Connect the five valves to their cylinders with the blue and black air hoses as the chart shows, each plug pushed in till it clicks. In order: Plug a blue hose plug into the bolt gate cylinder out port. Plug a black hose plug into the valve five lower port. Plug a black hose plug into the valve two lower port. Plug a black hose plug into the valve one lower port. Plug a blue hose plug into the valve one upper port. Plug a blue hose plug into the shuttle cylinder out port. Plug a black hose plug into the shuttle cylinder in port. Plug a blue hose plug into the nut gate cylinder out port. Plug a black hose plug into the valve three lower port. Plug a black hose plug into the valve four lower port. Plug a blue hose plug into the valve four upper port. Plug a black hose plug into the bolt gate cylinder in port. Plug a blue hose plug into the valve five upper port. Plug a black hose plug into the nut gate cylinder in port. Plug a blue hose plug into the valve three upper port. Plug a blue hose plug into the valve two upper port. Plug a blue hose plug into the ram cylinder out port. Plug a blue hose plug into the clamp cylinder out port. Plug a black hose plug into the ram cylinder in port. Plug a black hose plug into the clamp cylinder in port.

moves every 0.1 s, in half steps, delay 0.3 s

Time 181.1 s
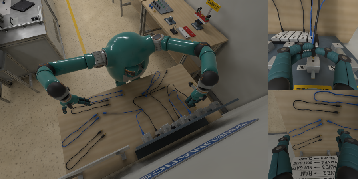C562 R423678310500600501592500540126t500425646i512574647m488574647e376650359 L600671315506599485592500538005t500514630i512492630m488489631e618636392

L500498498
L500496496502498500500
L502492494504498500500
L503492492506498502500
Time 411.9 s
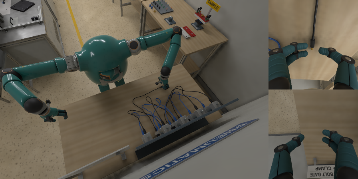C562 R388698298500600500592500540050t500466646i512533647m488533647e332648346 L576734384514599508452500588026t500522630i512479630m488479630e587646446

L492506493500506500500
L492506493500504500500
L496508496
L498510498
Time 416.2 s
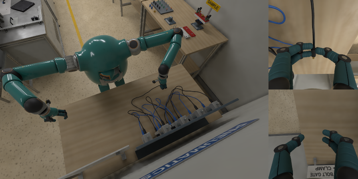C562 R388698298500600500592500540050t500466646i512533647m488533647e332648346 L569718376516599505472500596005t500513629i512491630m488489631e588646441

L456394467502554500500e497476458
L462394461502556500500
L473396448500556500500
L486404435500556502500
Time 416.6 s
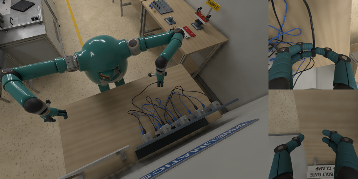C562 R388698298500600500592500540050t500466646i512533647m488533647e332648346 L560695368517599498509500600005t500513629i512491630m488489631e588643435

L503412422500556502500
L514422411500556500500e483482429
L524440401500554498500e477476428
L533458394500552498500e475484426
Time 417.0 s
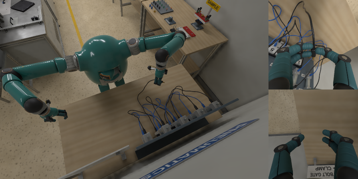C562 R388698298500600500592500540050t500466646i512533647m488533647e332647346 L555673356514599492549500587005t500513629i512491630m488489631e587638422

L539484392498548500500e478498430
L545512393498544500500
L545526399498538498500
L540532410498532498500
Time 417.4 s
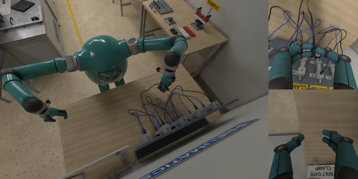C562 R388698298500600500592500540050t500466646i512533647m488533647e332648346 L561662332509599488581500558005t500513629i512491630m488489631e581635403

L535532424496520498500
L530528438498508498500
L523524451498502498500
L519518461
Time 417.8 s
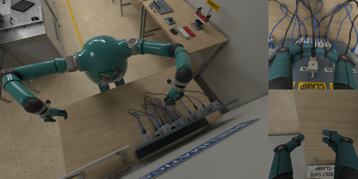C562 R388698298500600500592500540050t500466646i512533647m488533647e332648346 L569666314505599486592501539005t500513629i512491630m488489631e577638392

L512512477
hold
hold
L502500500
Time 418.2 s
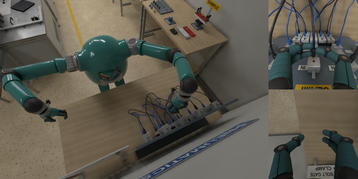C562 R388698298500600500592500540050t500466646i512533647m488533647e332648346 L573671304506599485593500537005t500513629i512491630m488489631e573640383

hold
L500500500
hold
hold
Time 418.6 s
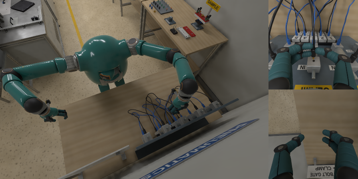C562 R388698298500600500592500540050t500466646i512533647m488533647e332648346 L574671304506599485593500537005t500513629i512491630m488489631e573641383

hold
L502496496504500500500
L505492492506500502500
L505494490506500502500
L505500492
L505504492
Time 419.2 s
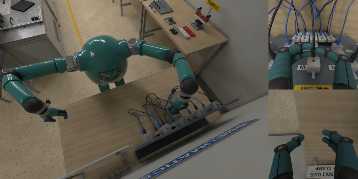C562 R388698298500600500592500540050t500466646i512533647m488533647e332648346 L574671304506599486593500537005t500513629i512491630m488489631e572640382

L505506492
L503504492
L503502490
L505500490
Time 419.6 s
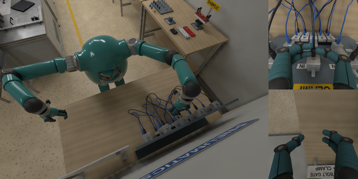C562 R388698298500600500592500540050t500466646i512533647m488533647e332648346 L575670302505599488593500537005t500513629i512491630m488489631e569640378

L505500488
L505500488
L505500486
L507500484
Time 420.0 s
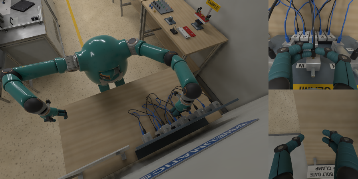C562 R388698298500600500592500540050t500466646i512533647m488533647e332648346 L575671300505599488593500537005t500513629i512492630m488489631e567640377

L507500482
L507500482
L507500480
L510500477
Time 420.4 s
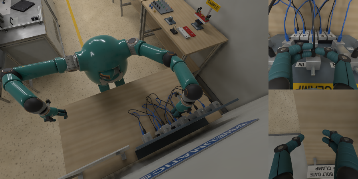C562 R388698299500600500592500540050t500466646i512533647m488533647e332648346 L576671298505599489593500537005t500513629i512492630m488489631e565640374

L510502477
L502504494498500500500
hold
L502502494
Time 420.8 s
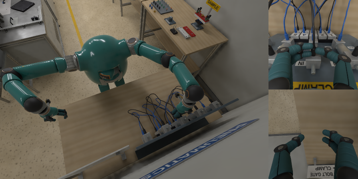C562 R388698299500600500592500540050t500466646i512533647m488533647e332648346 L576671298504599489593500537005t500513629i512492630m488489631e563639372

hold
hold
hold
L500502498498500500500
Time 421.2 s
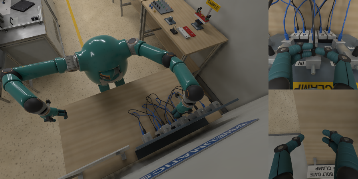C562 R388698299500600500592500540050t500466646i512533647m488533647e332648346 L576671298504599489593500537005t500513629i512492630m488489631e564640373

L498502502
L498502504
hold
hold
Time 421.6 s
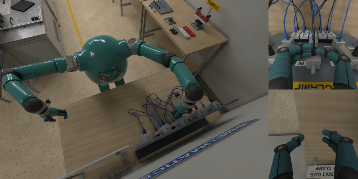C562 R388698299500600500592500540050t500466646i512533647m488533647e332648346 L576671298505599488593500537005t500513629i512492630m488489631e565640374

L498500500t500485491m500513493
Lt500491494i500505496m500508495
Lt500501498i500495499m500498498
L498494502t500508501i500489501m500490500
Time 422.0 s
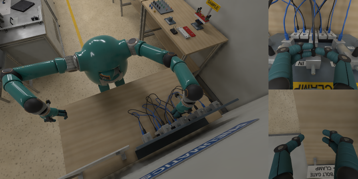C562 R388698298500600500592500540050t500466646i512533647m488533647e332648346 L576671298505599488593500537005t500513629i512492630m488489631e566640375

L495476508t500510502i500488501m500489500
L493456520t500508501i500491501
L491450546t500503499m500497500
L491454576500498500500i500499500e546474567
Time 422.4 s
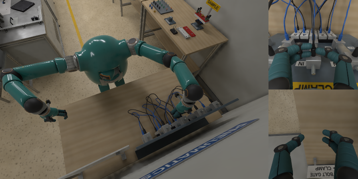C562 R388698298500600500592500540050t500466646i512533647m488533647e332648346 L576671298505599488593500537011t500515629i512487629m488487630e565640374

L491456602e556466598
L488460617500498500500e555468610
L486464621500496500500e545478611
L486470615e531476604
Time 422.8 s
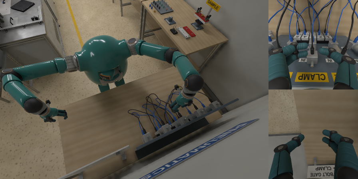C562 R388698298500600500592500540050t500466646i512533647m488533647e332648346 L574660310505599488593500538026t500522629i512479631m488479630e573633388

L489474604502498502500e522484590
L490472590e515490575
L493478576
L494484560
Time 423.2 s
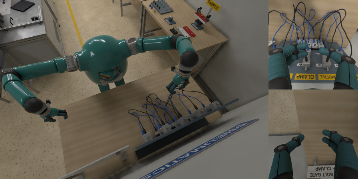C562 R388698298500600500592500540050t500466646i512533647m488533647e332648346 L572653332507599487592499540026t500522629i512479631m488479630e580629406

L498490534
L499496510
hold
hold
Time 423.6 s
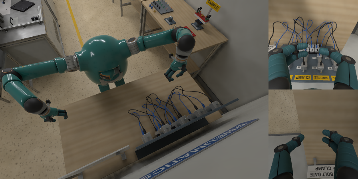C562 R388698298500600500592500540050t500466646i512533647m488533647e332648346 L570648349506599487592500540026t500522629i512479631m488479630e582628419

hold
hold
hold
hold
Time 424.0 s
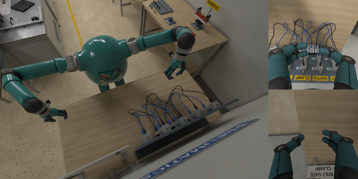C562 R388698298500600500592500540050t500466646i512533647m488533647e332648346 L570648350506599487592500540026t500522629i512479631m488479630e582628420

hold
hold
hold
hold
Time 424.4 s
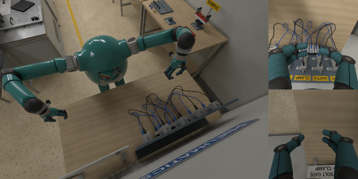C562 R388698298500600500592500540050t500466646i512533647m488533647e332648346 L570648350506599487592500540026t500522629i512479631m488479630e582628420

hold
hold
hold
hold
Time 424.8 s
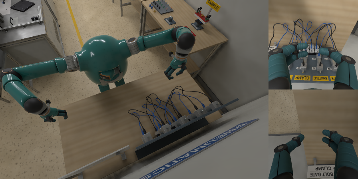C562 R388698298500600500592500540050t500466646i512533647m488533647e332648346 L570648350506599487592500540026t500522629i512479631m488479630e582628420

done
